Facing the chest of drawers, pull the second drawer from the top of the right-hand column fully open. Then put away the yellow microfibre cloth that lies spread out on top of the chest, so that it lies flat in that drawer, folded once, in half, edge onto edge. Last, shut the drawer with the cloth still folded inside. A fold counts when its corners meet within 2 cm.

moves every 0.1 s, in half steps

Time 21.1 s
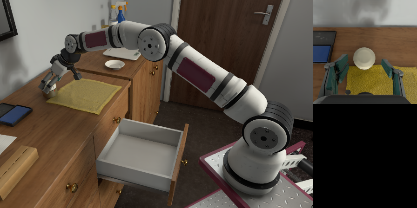C534 R396629475441579516526500596086e506559423

R475530506501500504500
R477526506
R483518507501500504500
R491508501
R500500500501500502497
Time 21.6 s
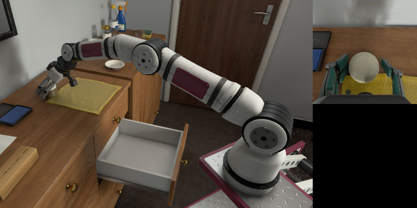C534 R390636476439578516526500597086e502570425

R502494499500500500497
R503496500500500500473
hold
hold
R502494499500500500494
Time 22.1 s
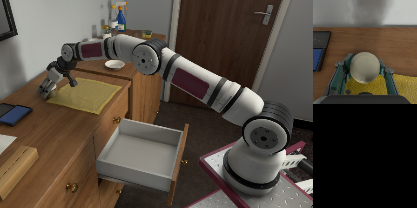C534 R390636477439578516526500597060e502571425

hold
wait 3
R502492499
hold
hold
hold
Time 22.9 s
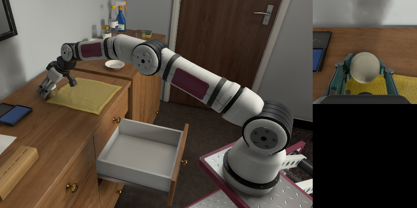C534 R390636476440578516526500597060e502571424

R502482499
R497474500501500502500
R483478497502500506500
R474492494501500509500
R475502496502500510500
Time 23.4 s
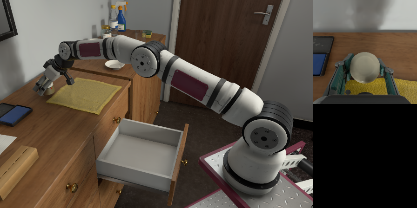C534 R387633476438576517526500597060e501573424

R482504498
R490508497501500504500
R499508498501500502526
R503504500
hold
